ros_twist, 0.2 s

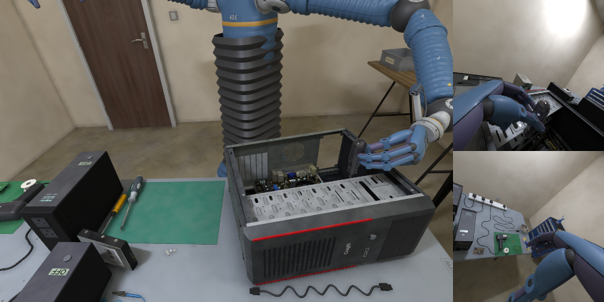R 870 12 627, 0 0 -100, 100 0 0, 116, tips 15 -27 139, 23 111 142, 6 111 142, -11 112 137. L 510 915 235, 59 -72 -35, -78 -62 -5, 27, tips 15 -19 145, 23 -62 142, 7 -60 141, -10 -36 57. Camera 1057 1096 598, -50 -67 -55, -76 64 -9

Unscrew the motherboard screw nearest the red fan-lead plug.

right_twist: {linear: {x: 0.000, y: 0.000, z: 0.000}, angular: {x: 0.00, y: 0.00, z: 0.00}}
right_gripper: {position: 0.116}
right_thumb: {thumb_x: 0.000, thumb_y: 0.000, thumb_z: 0.000}
right_index: {index_x: 0.000, index_y: 0.000, index_z: 0.000}
right_middle: {middle_x: 0.000, middle_y: 0.000, middle_z: 0.000}
right_ring: {ring_x: 0.000, ring_y: 0.000, ring_z: 0.000}
left_twist: {linear: {x: 0.004, y: -0.002, z: 0.005}, angular: {x: 0.00, y: 0.00, z: 0.00}}
left_gripper: {position: 0.012}
left_thumb: {thumb_x: 0.000, thumb_y: 0.005, thumb_z: -0.003}
left_index: {index_x: 0.000, index_y: 0.000, index_z: 0.000}
left_middle: {middle_x: 0.000, middle_y: 0.000, middle_z: 0.000}
left_ring: {ring_x: 0.000, ring_y: 0.000, ring_z: 0.000}
